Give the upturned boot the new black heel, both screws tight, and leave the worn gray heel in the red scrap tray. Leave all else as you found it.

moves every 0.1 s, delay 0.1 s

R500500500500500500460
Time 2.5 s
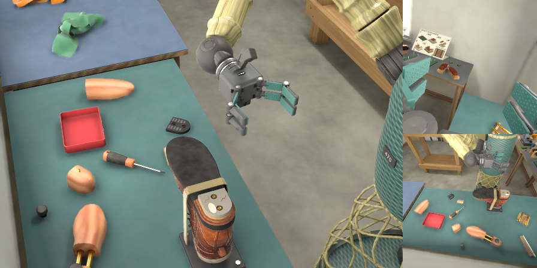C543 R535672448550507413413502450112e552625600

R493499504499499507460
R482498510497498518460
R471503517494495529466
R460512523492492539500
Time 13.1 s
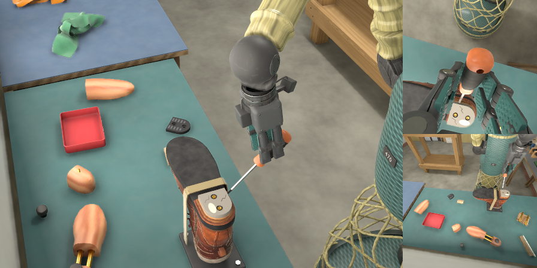C543 R532683439517598507534501406030e580586530

R479487491496500506500
R479489491496500506500
R478490491497499506500
R478492492498500506500
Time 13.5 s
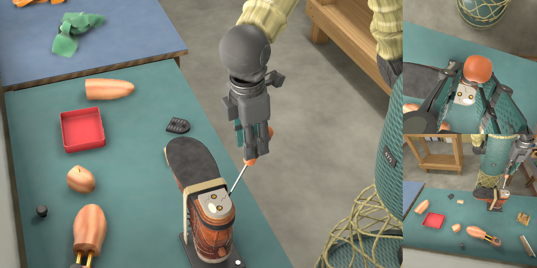C543 R523678435511599504535500406029e579586529

R481493492498500506500
R483496493498500506500
R485497494498500505500
R486498495
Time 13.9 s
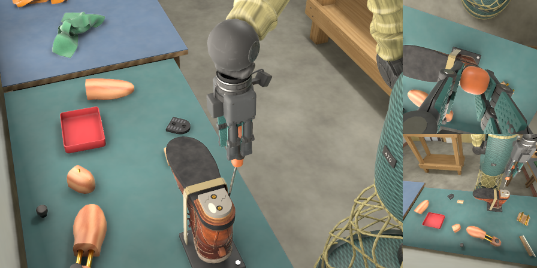C543 R515675432505600502535500406029e578587526

R488499496499500503500
R491500497499500504500
R494498498
R498488500
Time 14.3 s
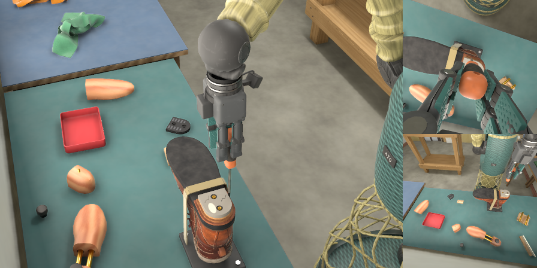C543 R510675430503600501535500406029e576588524

R499478501499504503500e510494505
R497482502499522503500e517492495
R492494503500541501500e522492480
R489501502500549500500
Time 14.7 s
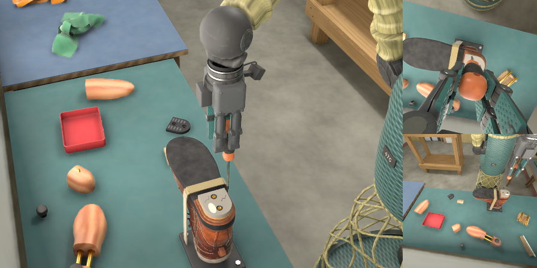C543 R509668431500600500521500402029e581586524

R489502503500551499500
R491501504500551500500
R492501503501551500500e524499466
R498503502501551500500e525500467
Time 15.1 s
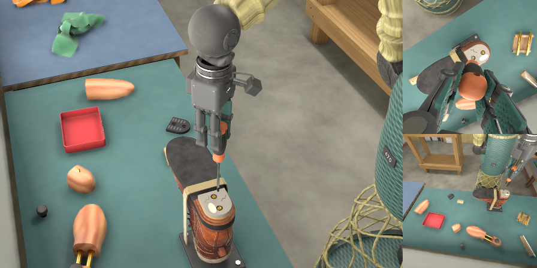C543 R504669432500600499447500415029e591584510

R502505503500547500500
R503502503500529501500
R502500501
R500500500500501500500
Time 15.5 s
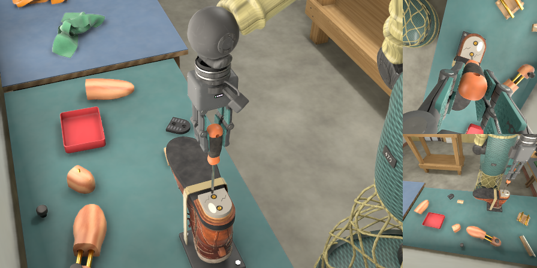C543 R504671433500600500407500464029e601584498

hold
R500500499
R501501497501500499500e494501502
R501503496501500498500e489502504
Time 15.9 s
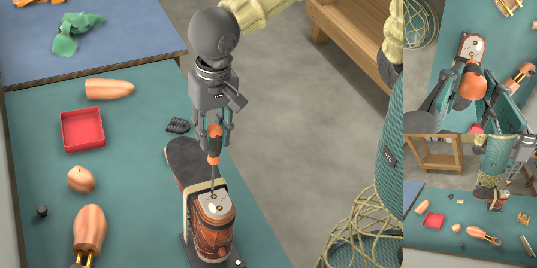C543 R504671433500600500406500465029e601584498

R500507498e489502506
R500509500500499499500e488501510
R500506500500491500500e479500522
R498504499500481500500e475502527
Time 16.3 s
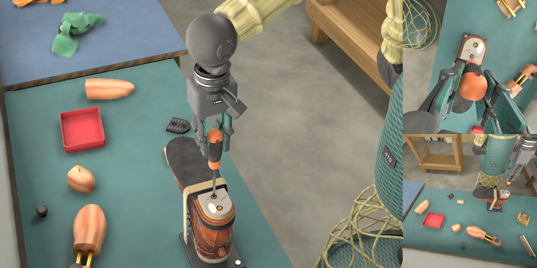C543 R504673432502600501407502464029e596584501

R496505498500466499500e470505527
R496505496500453499500e466508528
R497505495500447499500e465510528
R498505495499446499500e464512528
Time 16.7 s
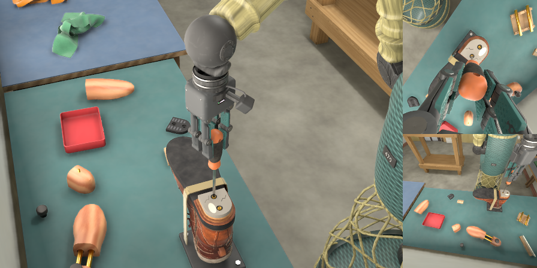C543 R503673431500600502434502425029e585586512

R499506495499445499500e464514526
R500506494499445499500e465516524
R501506494500446498500e466518522
R502506494500446498500e466519521
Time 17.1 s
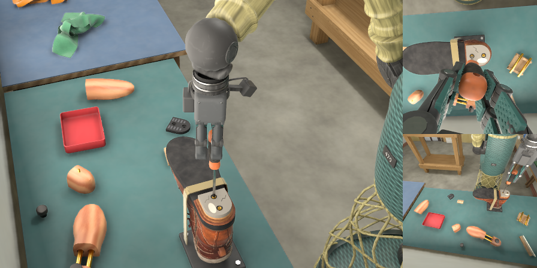C543 R503673429498600502510502400029e571591523

R504506496500446499500e468520521
R505505497499446499500e472519518
R504505498500449498500e478515514
R504506498500452498500
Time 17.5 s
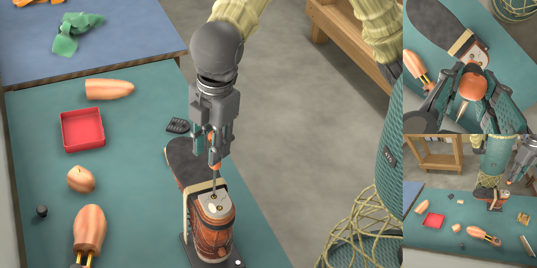C543 R504673426497600501579503439029e560598531

R506506498500452499500
R506506500500449499500
R506505501500446499500e473525517
R505505502500446498500e472527517
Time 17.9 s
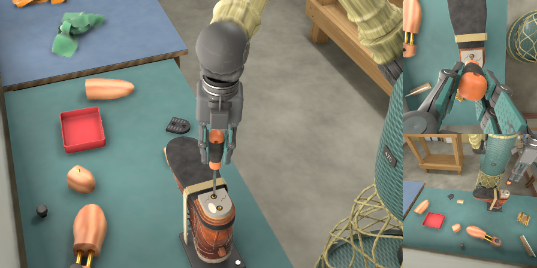C543 R506673426497600500600503509029e552604537

R505505504499445498500e473527516
R505505504499446499500e475526516
R504505505499446499500e476527513
R502505505500446498500e477528511
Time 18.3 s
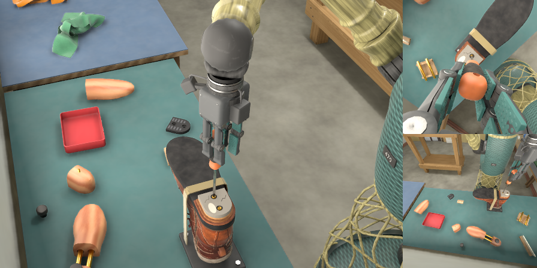C543 R508673427497600499562503579029e541614543

R501505505500445498500e478528510
R500505505499445498500e479528509
R499505505499446498500e480528508
R498505505499445498500e481528506
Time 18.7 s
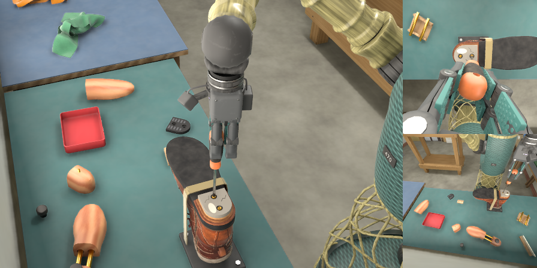C543 R509673430499600499485501599029e533625547

R497504504499446499500e482527504
R496504503499447498500e483527502
R497504502499459498500e488520500
R499504500499480498500e493512501
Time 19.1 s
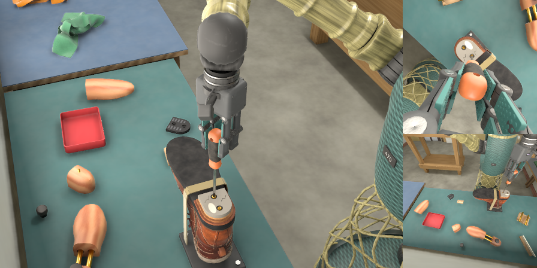C543 R508673432500600499424500565029e526635549

hold
hold
hold
R502499499
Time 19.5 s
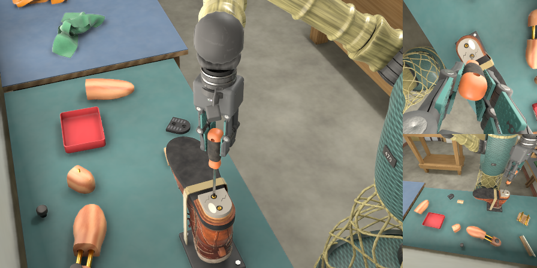C543 R507673432500600500410501543029e525637549

R502494498500503498500
R504494497500521499500
R505496496500541499500e510484500
R505498496500551500500e512481500
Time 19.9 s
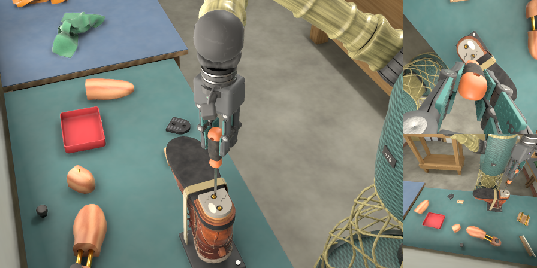C543 R508671431502600499422502562029e527634548

R503500495500553500500e515478498
R503500495500554500500e517476496
R502499494500554500500e518476494
R500499494500554500500e518476492
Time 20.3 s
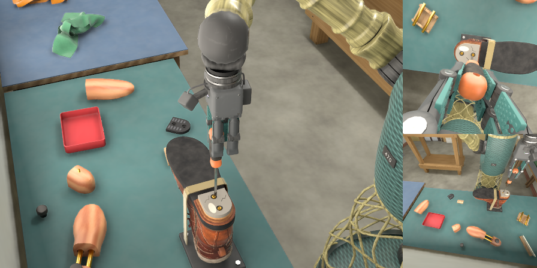C543 R509671429501600498492502600029e533625548

R498499494500554500500e519476491
R497499495501554500500e520476489
R497499495501556500500e521476487
R496500495500557500500e523476487
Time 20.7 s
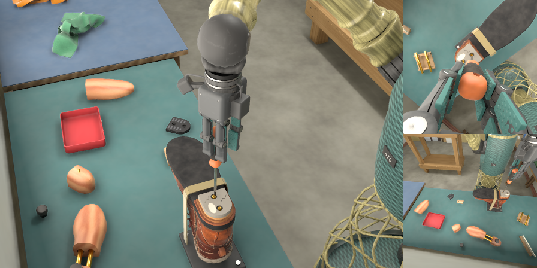C543 R508671427500600498560501580029e541615543

R495500497500557500500e524476486
R494499499501557500500e525477485
R494499500501556500500e525478483
R494499501501556501500e526479483
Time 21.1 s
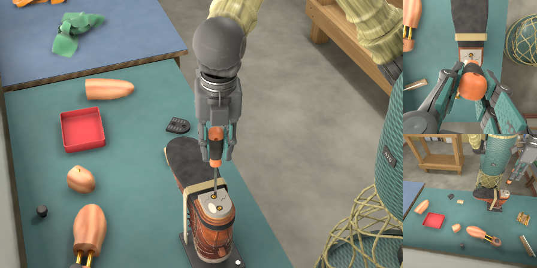C543 R505671426499600500600501495029e551604537

R494499502501556501500e527480482
R495499503500557500500e528481481
R496500505500557500500e529482481
R497499506501557500500e530483479
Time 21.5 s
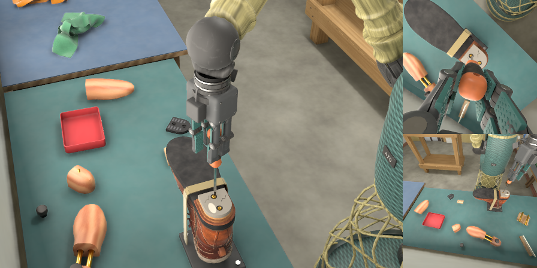C543 R503671427499600501561501421029e563596529

R498499506501557500500e531484477
R499499506500556500500e533485476
R501500506500556500500e533487475
R501499505501543500500e525491480
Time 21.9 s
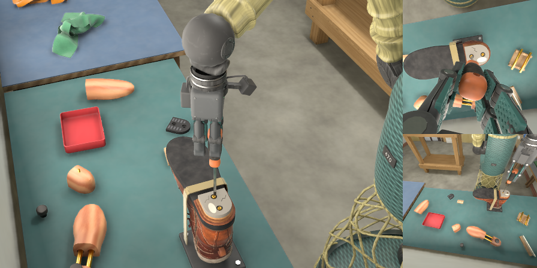C543 R502671430501600501478501402029e577589519

R501499502501520500500e512496490
R500500501
R500501501500500500500
hold
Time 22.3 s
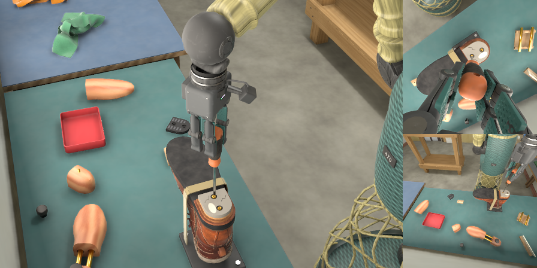C543 R503671431501600502451502413029e583586514

R501502499
R500506500500500500500
R499507500500496500500
R500503499500487500500
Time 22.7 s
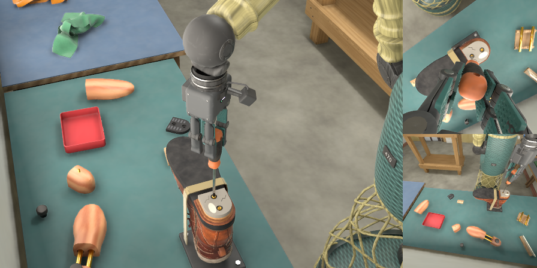C543 R503672431501600501451502413029e583586514

R499503497500473500500
R499504495500457499500e472511521
R500504495500448499500e465515525
R501504495499445499500e465517526
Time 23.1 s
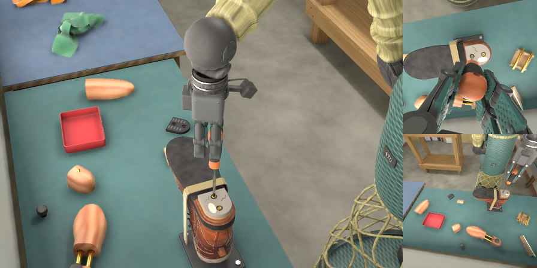C543 R502672429499600502499502400029e577589519

R502504495499444499500e466518524
R503504495500444499500e467519521
R504504496500444499500e468520521
R505504498500445499500e470522520
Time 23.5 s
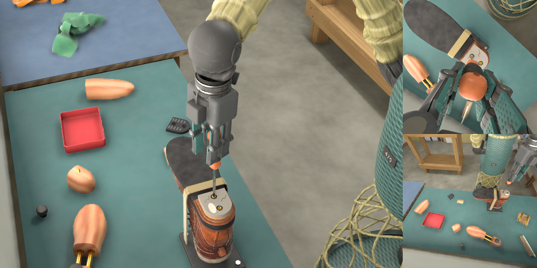C543 R503672427498600502574503433029e564595528

R506504499500444499500e471523520
R506504500500444498500e471523518
R506504501500444498500e472523517
R506504502500445498500e473525516
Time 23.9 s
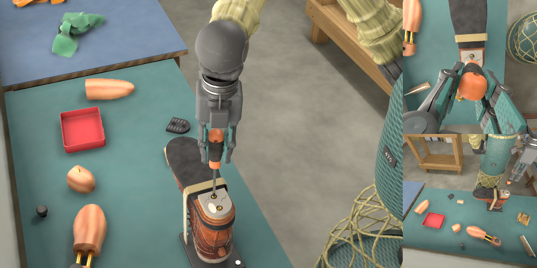C543 R506672426497600500599503511029e552604536

R505504503500445499500e474526515
R504504504500444498500e475527514
R503504505500444498500e476528514
R503504506500445499500e477528513
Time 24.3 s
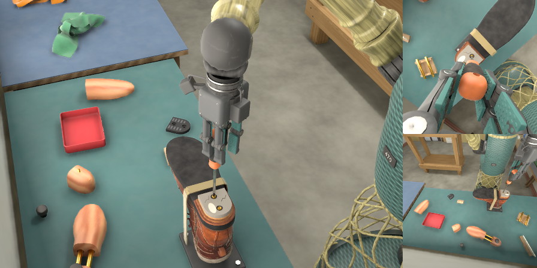C543 R508672427498600499559502581029e542614543

R502504506500445499500e477528512
R500504506500444498500e478528509
R498504506500444498500e480527507
R497503506500446498500e482527506
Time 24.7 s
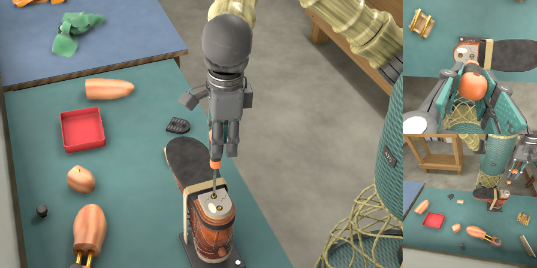C543 R509672430499600499479501598029e533624548

R497503505500447499500e483526503
R496503504500447499500e484526501
R496503502500455499500e487521500
R498503501500476498500
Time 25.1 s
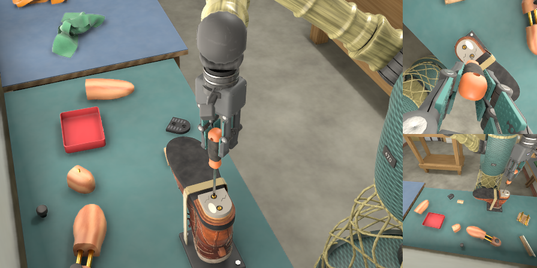C543 R507672432500600499416500554029e527634549

R500503500500493499500
hold
hold
R500498500500499498500
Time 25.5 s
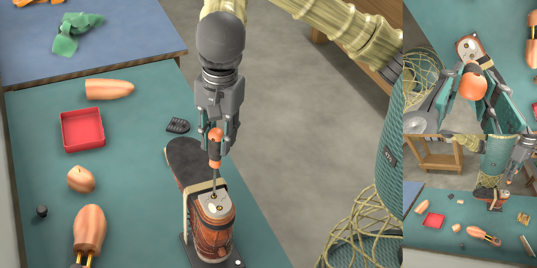C543 R507672432500600499410500543029e525637549

R501494499500503498500
R503494498500522499500
R505497497500542500500e510483500
R505498496500551500500e512481500
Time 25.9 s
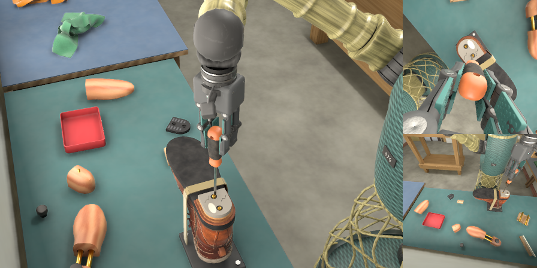C543 R507671432501600499422502562029e527634549

R502499495500553500500e515478498
R502499495500553500500e516477496
R502499494500554500500e517476494
R500500494500554500500e518476492
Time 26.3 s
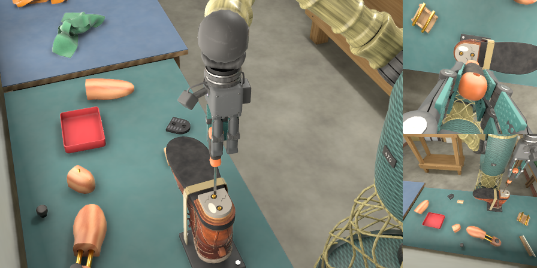C543 R509671430500600498491502600029e533625548

R498500494500554500500e519476491
R497499494500555500500e520476489
R497498495501556500500e522476487
R496499496501557500500e523476486
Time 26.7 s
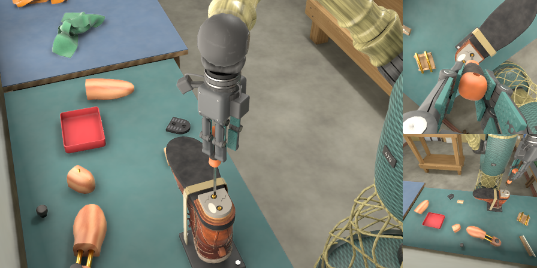C543 R508671427499600498568502573029e541615544

R495500497500557500500e524477486
R494499499500556501500e524478486
R494499500501556500500e525478484
R494499501501557500500e526479482
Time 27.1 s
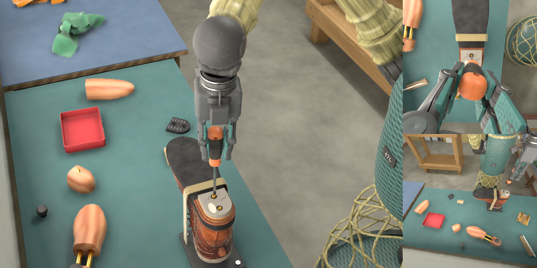C543 R505671426499600500600501495029e551605537

R494500502501557500500e527480482
R495499503500557501500e528481482
R496499505500557501500
R497499506500556500500
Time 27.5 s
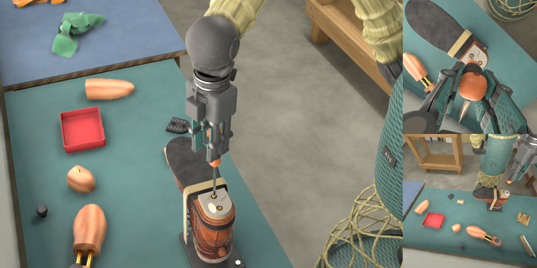C543 R503671427499600501560501420029e563596529

R498499506501556500500e530484478
R499499506501557500500e531486476
R501500506500557500500e533487475
R502502505500543500500e525491480
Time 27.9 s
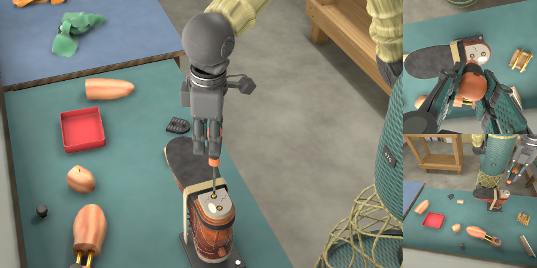C543 R502671430500600501478502402029e576589520

R501505502500520500500e510497490
R499507499501492500500e493502503
R499505496500464500500e477508516
R499504495500447500500e468513524
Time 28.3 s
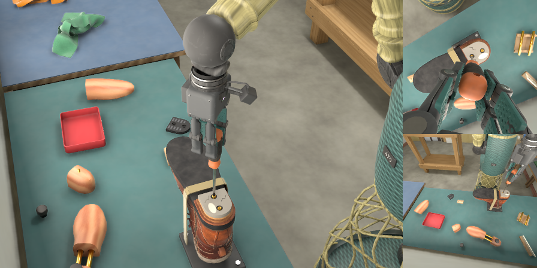C543 R503672430500600502465502406029e581587515

R500504494500442499500e465516525
R501504495500442499500e465518525
R503504495500442499500e466519524
R504504496500442499500e467520522
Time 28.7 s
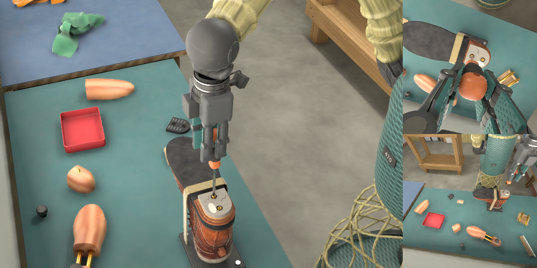C543 R503672427498600502548502412029e569592525

R505504497500442499500e468521521
R505504498500442499500e468523520
R506504499500442498500e469524519
R506504500500442498500e470525518
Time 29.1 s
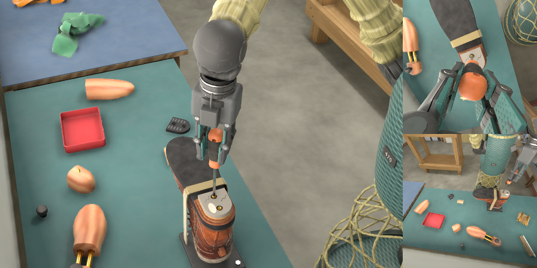C543 R505672426497600500598503479029e556600534

R506504502500442498500e472526518
R506504503500441499500e472527517
R505504504500442498500e473528516
R503504505500443498500e474528514
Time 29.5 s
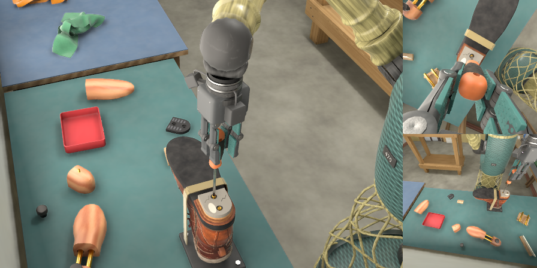C543 R508672427497600499579503562029e545610541

R502504506500444498500e476529513
R502504506500444498500e477529512
R501504506500444498500e478529510
R499504506500445498500e480528508
